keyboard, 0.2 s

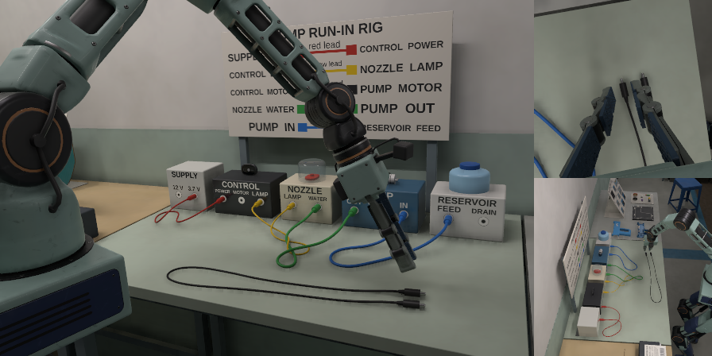R 211 339 746, 41 90 -15, -32 -1 -95, 27. Base. Camera 416, -2 25 97, 100 6 0

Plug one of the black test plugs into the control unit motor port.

> d2 f18 w1
